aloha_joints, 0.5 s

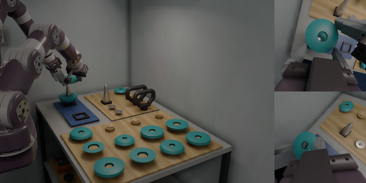R joints -51 51 4 68 37 13 -31, 462 362 166, 34 64 -69, 79 -59 -15, 0. L joints 42 -3 32 114 39 22 -70, 368 394 157, 40 4 -91, 11 -99 0, 87. Torso joints 674. Base. Camera 24 -967 579, 48 81 -33, 86 -50 1
[0.726, -0.055, 0.562, 1.984, 0.680, 0.382, -1.213, 0.93, -0.896, 0.888, 0.071, 1.192, 0.638, 0.223, -0.536, 0.00, 0.674, 0.000, 0.000, 0.000]

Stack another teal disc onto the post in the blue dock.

[0.758, -0.063, 0.588, 1.971, 0.711, 0.399, -1.288, 0.90, -0.920, 0.919, 0.062, 1.149, 0.652, 0.251, -0.536, 0.00, 0.674, 0.000, 0.000, 0.000]
